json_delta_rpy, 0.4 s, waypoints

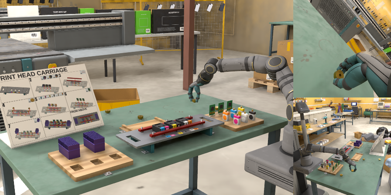R 667 10 868, 0 0 -100, 100 1 0, 19, tips 12 23 104, 20 54 106, 5 55 105. Base. Camera -734 1276 1390, 79 -55 -26, -57 -82 -1

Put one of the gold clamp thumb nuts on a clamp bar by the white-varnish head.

{"arm": {"position": {"x": -81.9, "y": 24.6, "z": 59.0}, "rotation": {"roll": 0.0, "pitch": 0.1, "yaw": 0.0}, "grip": 0.05, "thumb": {"thumb_x": 2.0, "thumb_y": 12.6, "thumb_z": -3.1}, "index": {"index_x": -1.0, "index_y": -5.7, "index_z": -1.5}, "middle": {"middle_x": -0.2, "middle_y": -5.1, "middle_z": -1.6}}, "base": {"forward": 0.1, "left": -0.6, "turn_left": 0.0}}
